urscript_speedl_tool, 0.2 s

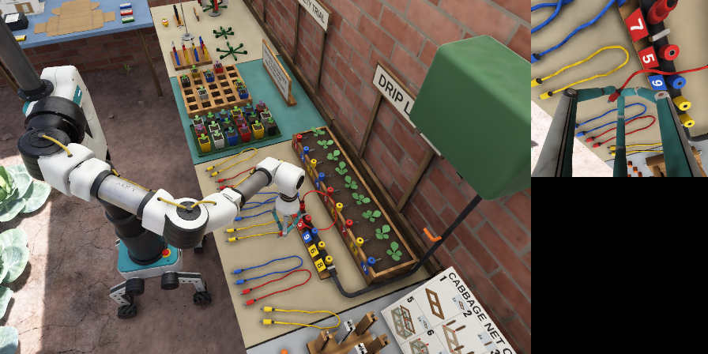R 62 1094 599, -3 99 -10, 78 -4 -62, 8, tips 0 -14 199, 5 6 197, -6 7 197. Base. Camera 1156, -1 79 62, 100 1 0

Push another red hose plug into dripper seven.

speedl(in_tool([0.011, 0.061, -0.147, -0.16, 0.60, 0.20]), a=5)
rq_move(244)
set_thumb([0.000, 0.020, -0.010])
set_index([-0.029, -0.015, -0.015])
set_middle([0.025, -0.015, -0.010])
set_base([0.000, 0.000, 0.00])
